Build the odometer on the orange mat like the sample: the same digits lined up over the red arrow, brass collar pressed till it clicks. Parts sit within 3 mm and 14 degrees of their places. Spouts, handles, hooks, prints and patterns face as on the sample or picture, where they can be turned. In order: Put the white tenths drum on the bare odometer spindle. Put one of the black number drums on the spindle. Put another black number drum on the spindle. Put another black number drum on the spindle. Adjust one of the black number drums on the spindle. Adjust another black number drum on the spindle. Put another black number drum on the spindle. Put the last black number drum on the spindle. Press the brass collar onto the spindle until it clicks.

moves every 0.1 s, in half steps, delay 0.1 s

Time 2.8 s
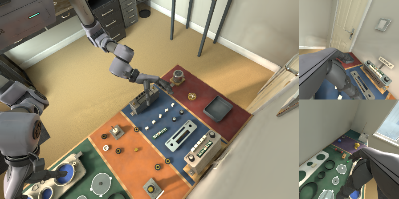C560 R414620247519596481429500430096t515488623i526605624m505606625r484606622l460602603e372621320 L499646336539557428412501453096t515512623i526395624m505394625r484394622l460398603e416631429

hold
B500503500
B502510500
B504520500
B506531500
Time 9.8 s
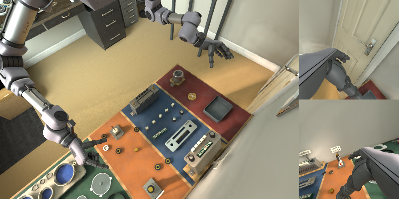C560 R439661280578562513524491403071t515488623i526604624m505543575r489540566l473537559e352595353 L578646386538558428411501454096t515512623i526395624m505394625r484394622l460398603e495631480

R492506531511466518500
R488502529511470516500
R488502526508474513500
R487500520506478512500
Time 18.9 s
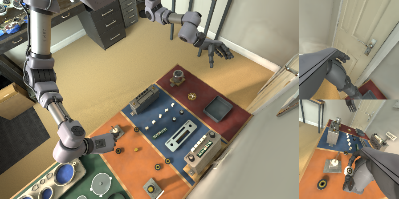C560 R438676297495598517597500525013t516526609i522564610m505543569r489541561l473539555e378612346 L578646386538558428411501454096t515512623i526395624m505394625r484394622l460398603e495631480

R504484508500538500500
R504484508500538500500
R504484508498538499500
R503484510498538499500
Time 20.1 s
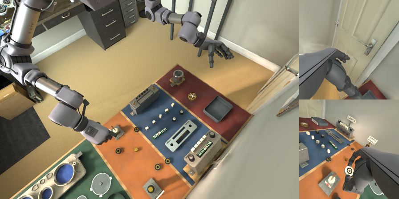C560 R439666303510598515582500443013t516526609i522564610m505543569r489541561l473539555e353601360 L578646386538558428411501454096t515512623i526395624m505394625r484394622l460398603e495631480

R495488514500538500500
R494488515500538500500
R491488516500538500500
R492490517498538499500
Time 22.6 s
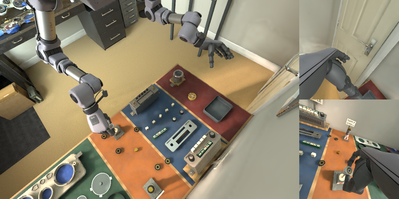C560 R439671311516598509531504405013t516526609i522563610m505543569r489541561l473539555e368620391 L578646386538558428411501454096t515512623i526395624m505394625r484394622l460398603e495631480

R497540500
R497548500
R497546500
R497536500
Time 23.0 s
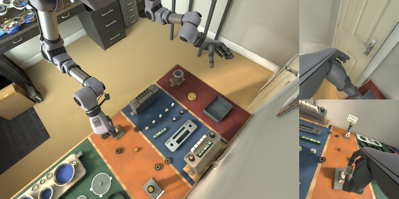C560 R440679311516598509531504405013t516526609i522564610m505543569r489541561l473539555e372622393 L578646386538557428411501454096t515512623i526395624m505394625r484394622l460398603e495631480

R497526500
R497516500
hold
hold
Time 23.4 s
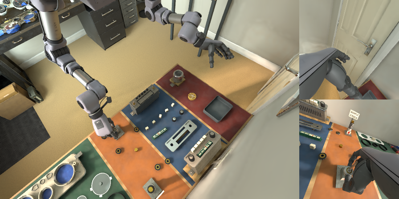C560 R440685311516598509531504405013t516526609i522564610m505543569r489541561l473539555e374623394 L578646386538557428411501454096t515512623i526395624m505394625r484394622l460398603e495631480

hold
R497502500t500501499i500499500
Rt501500500i500499500
R498502499t500499500i500501500
hold
Rt499498500i500501500
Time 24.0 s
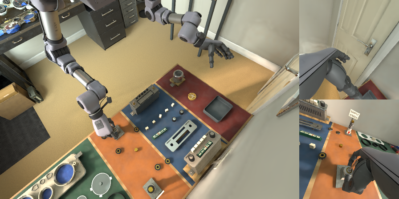C560 R439685311516598509531504405014t517525609i522565610m505543569r489541561l473539555e375623394 L578646386538558428411501454096t515512623i526395624m505394625r484394622l460398603e495631480

Ri500501500
R500488500t500495500i501506500
R500472500t500494500i501509500m500500503r500499502l500499502
R504450498501502498500t500496500i501507500m500500504r500499504l500499503
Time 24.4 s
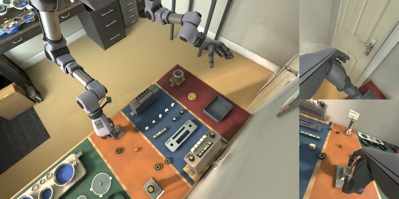C560 R439684311516598509531504405020t516522609i523568610m505543569r489541561l473538555e374623394 L578646386538558428411501454096t515512623i526395624m505394625r484394622l460398603e495631480

R509434494501504498500m500500504l500499503
R522430487501506496500r500500503l500500502
R534438478502510494500l500500502
R552458467504514491500m500500501
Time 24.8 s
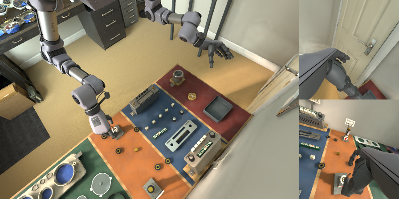C560 R443670309519598509528503404025t516519609i523574610m505543573r489540565l473538558e372622391 L578646386538558428411501454096t515512623i526395624m505394625r484394622l460398603e495631480

R568480453504518488500
R578502443502520487500
R582516437502520487500
R579528434501520486500
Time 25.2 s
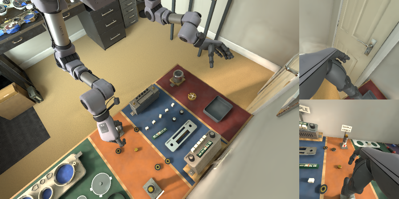C560 R457667299529595508515504401025t516519609i523574610m505543574r489540566l473538560e388628385 L578646386539557428411501454096t515512623i526395624m505394625r484394622l460398603e495631480

R576538432501522486500
R570544433501522486500
R566546432499522484500
R562550434498520486500
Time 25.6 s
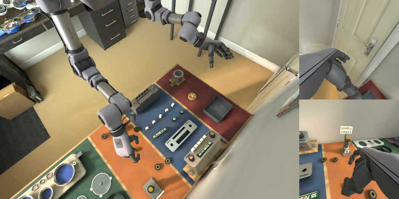C560 R474675284540592505500505400025t516519609i523574610m505543574r489540566l473538560e408631376 L578646386539557428411501454096t515512623i526395624m505394625r484394622l460398603e495631480

R560552437498518489500
R552550447499512492500
R541544458498506496500
R528536473
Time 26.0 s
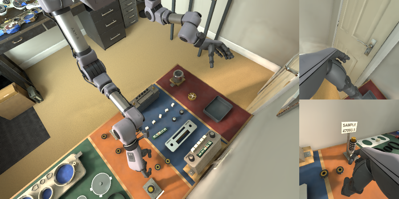C560 R487685271547588500490505401025t516519609i523574610m505543574r489540566l473538560e424628366 L578646386539557428411501454096t515512623i526395624m505394625r484394622l460398603e495631480

R519526484
R508516493
R501508498
hold
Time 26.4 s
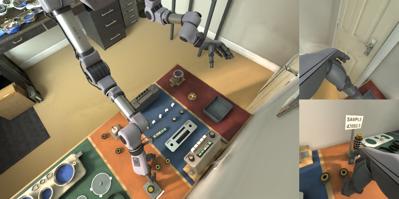C560 R490690268547588499489505401025t516519609i523574610m505543574r489540566l473538560e431626361 L578646386538557428411501454096t515512623i526395624m505394625r484394622l460398603e495631480

hold
hold
R507504500
R516508502
R519510502
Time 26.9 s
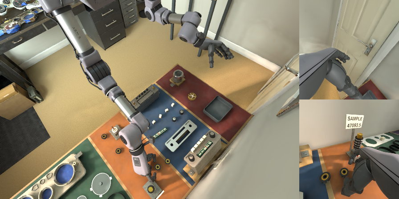C560 R491691268547588499489505401025t516519609i523574610m505543574r489540566l473538560e431625361 L578646386538558428411501454096t515512623i526395624m505394625r484394622l460398603e495631480

R514514501
R510514500
R504510501
R502506501
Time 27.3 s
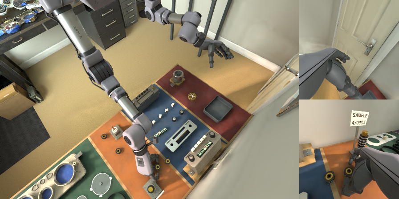C560 R494694268547588499489505401025t516519609i523574610m505543574r489540566l473538560e435624359 L578646386538557428411501454096t515512623i526395624m505394625r484394622l460398603e495631480

hold
Rt499501500
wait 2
R498502499t500504500i500496500
R498504499t500506500i500495500
Ri500495500
